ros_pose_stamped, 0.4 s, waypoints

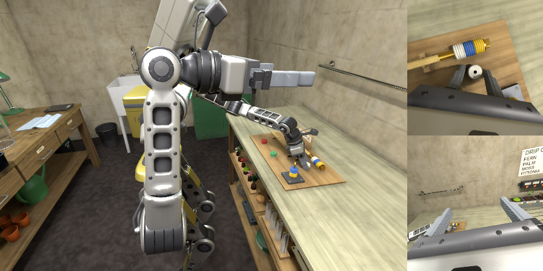R 335 -378 537, 96 26 -13, 27 -96 6, 110. L 603 22 28, 45 -16 -88, -33 -95 0, 44. Base. Camera 225 -748 627, -9 87 -49, 100 6 -7
right_pose: {position: {x: 0.3351, y: -0.3778, z: 0.5374}, orientation: {x: -0.741, y: -0.120, z: -0.657, w: 0.066}}
right_gripper: {position: 0.1100}
left_pose: {position: {x: 0.6027, y: 0.0223, z: 0.0282}, orientation: {x: 0.955, y: -0.160, z: 0.245, w: 0.042}}
left_gripper: {position: 0.0440}
base: {forward: 0.0000, left: 0.0000, turn_left: 0.000}

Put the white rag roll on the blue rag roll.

left_pose: {position: {x: 0.6025, y: 0.0228, z: 0.0282}, orientation: {x: 0.955, y: -0.160, z: 0.245, w: 0.042}}
left_gripper: {position: 0.0200}
base: {forward: -0.0001, left: 0.0001, turn_left: 0.000}
